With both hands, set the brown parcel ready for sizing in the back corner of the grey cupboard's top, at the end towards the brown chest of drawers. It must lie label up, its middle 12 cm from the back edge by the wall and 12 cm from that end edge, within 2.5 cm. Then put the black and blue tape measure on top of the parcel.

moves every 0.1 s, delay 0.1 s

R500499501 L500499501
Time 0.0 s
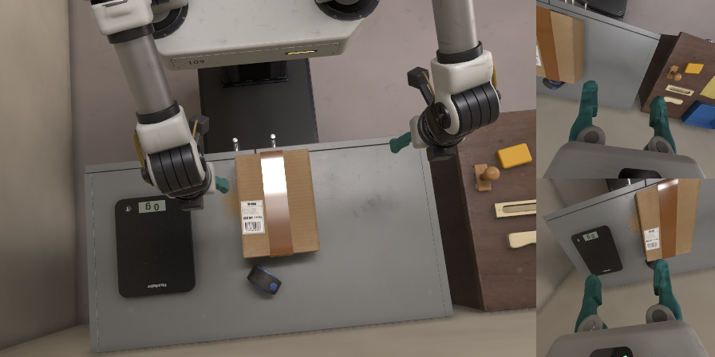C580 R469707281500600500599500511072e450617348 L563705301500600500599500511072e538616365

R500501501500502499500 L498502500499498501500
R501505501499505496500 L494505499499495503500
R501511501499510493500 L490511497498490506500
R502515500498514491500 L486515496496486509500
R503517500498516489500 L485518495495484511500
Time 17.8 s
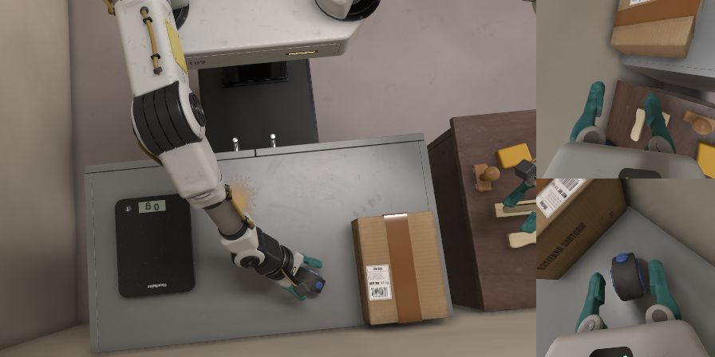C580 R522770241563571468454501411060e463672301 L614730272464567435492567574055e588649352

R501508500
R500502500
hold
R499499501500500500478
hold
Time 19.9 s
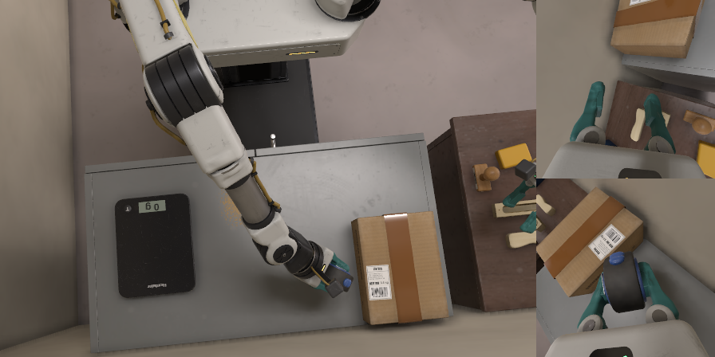C580 R533747242562571467454500411031e470657308 L614730272464567435492567574055e588649352

hold
hold
R499499502
hold
hold
R498498502
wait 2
R510498503
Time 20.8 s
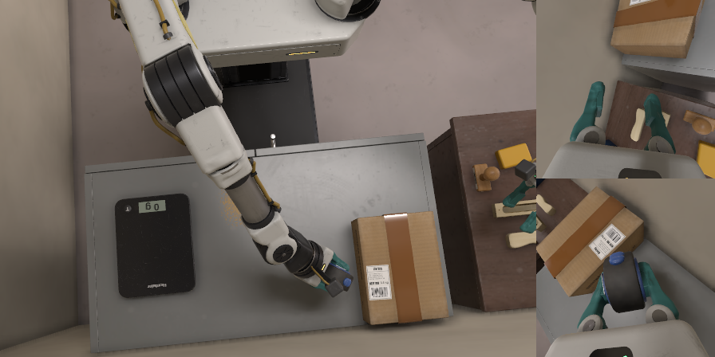C580 R533747243562571467454500411031e469657308 L614730272464567435492567574055e588649352

R524497506
R541497510
R552496512
R557496514
R556498513
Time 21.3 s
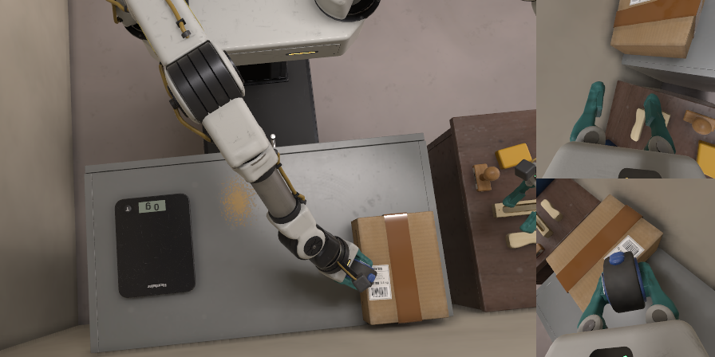C580 R548747246562571468454500411031e479660311 L614730272464567435492567574055e588649352

R545505511
R534512509
R518513505
R507509503
R500504502
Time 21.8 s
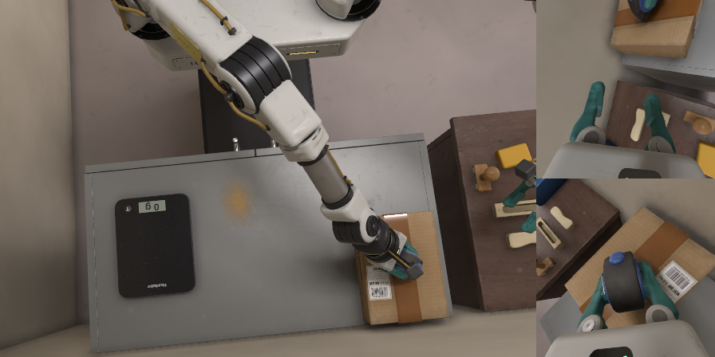C580 R569751250562571468454500411031e493673319 L614730272464567435492567574055e588649352

hold
hold
hold
R498498501
hold
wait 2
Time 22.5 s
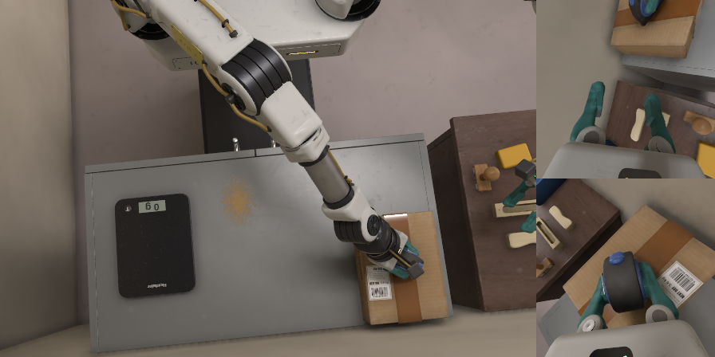C580 R569752250563571467454500411031e493674318 L614730272464567435492567574055e588649352

R499499501500500500533
hold
hold
hold
hold
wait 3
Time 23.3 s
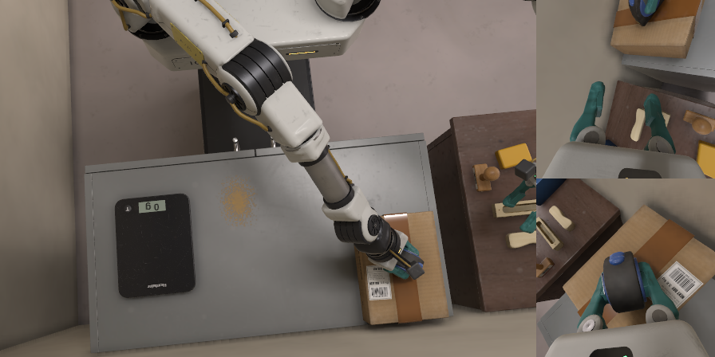C580 R569752250562571467454500411031e493674318 L614730272464567435492567574055e588649352

hold
hold
R498498502
R496492503
R492484504
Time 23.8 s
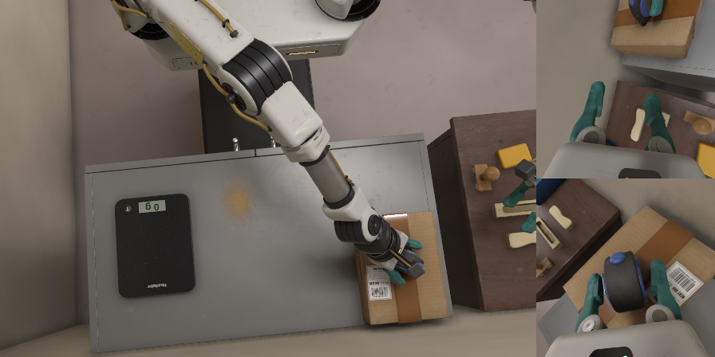C580 R569752250562571467454500411064e493674319 L614730272464567435492567574055e588649352

R487472507
R483462511
R479459516
R476463522500500500500
R477471522
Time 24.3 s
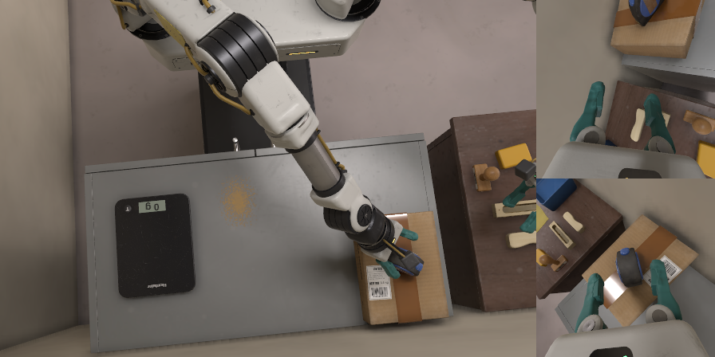C580 R562736255563571467453500412064e487657320 L614730272464567435492567574055e588649352

R482479519
R489489512
hold
hold
hold
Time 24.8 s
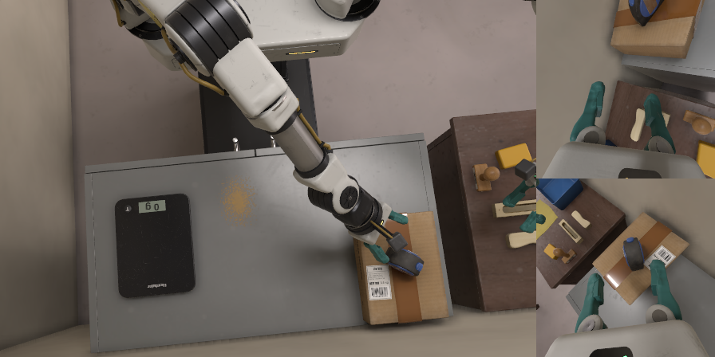C580 R556729261563571467453500412064e479644322 L614730272464567435492567574055e588649352

hold
hold
hold
R497499501
hold
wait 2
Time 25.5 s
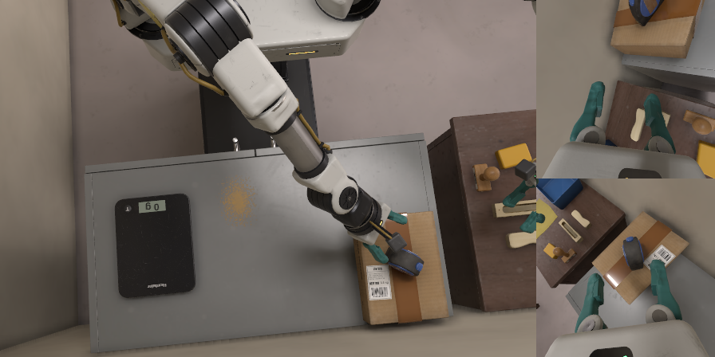C580 R556729261562571467453500412064e479644322 L614730272464567435492567574055e588649352

R499499501
hold
hold
hold
hold
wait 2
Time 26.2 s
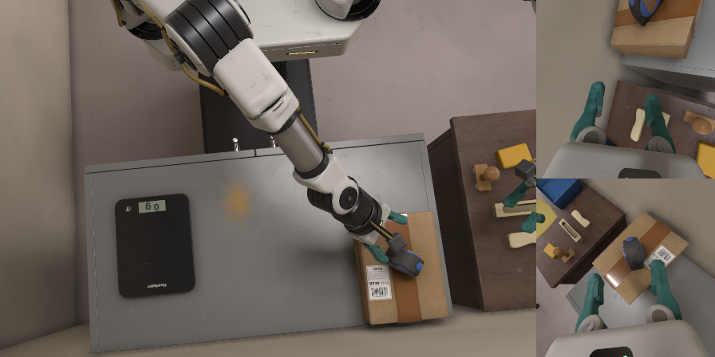C580 R556729261562571467453500412064e479644322 L614730272464567435492567574055e588649352

hold
hold
hold
hold
hold
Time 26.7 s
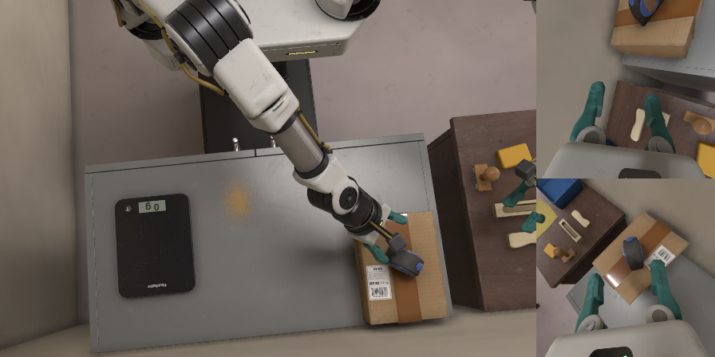C580 R556729261562571467453500412064e479644322 L614730272464567435492567574055e588649352

done
